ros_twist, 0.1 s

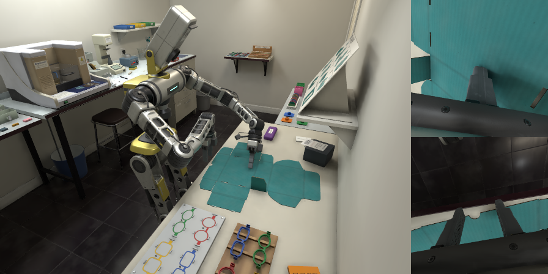R 291 -27 36, 0 -3 -100, 4 100 -3, 50. L 508 -5 15, 4 -58 -81, -1 81 -59, 0. Base. Camera 683 -1018 736, -33 81 -48, 93 37 -2

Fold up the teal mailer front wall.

right_twist: {linear: {x: 0.012, y: 0.000, z: -0.046}, angular: {x: 0.00, y: 0.00, z: 0.00}}
right_gripper: {position: 0.050}
left_twist: {linear: {x: 0.000, y: 0.000, z: 0.000}, angular: {x: 0.00, y: 0.00, z: 0.00}}
left_gripper: {position: 0.000}
cmd_vel: {linear: {x: 0.000, y: 0.000}, angular: {z: 0.00}}
